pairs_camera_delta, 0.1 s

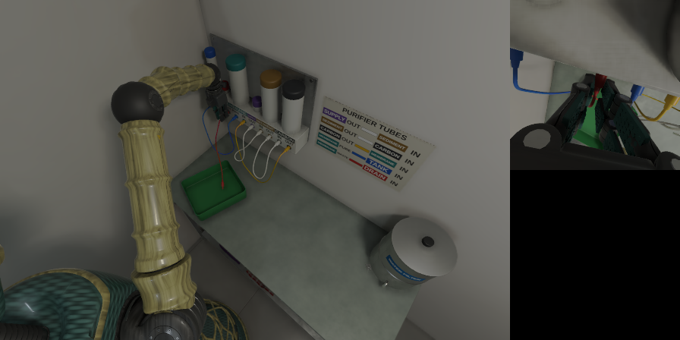R -157 -264 1213, 11 53 84, 75 51 -42, 13. Base. Camera 1174, -7 -56 -82

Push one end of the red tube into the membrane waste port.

position x=+10 y=-9 z=+6 rotation rx=+0.6 ry=+0.1 rz=-0.3 grip=-13
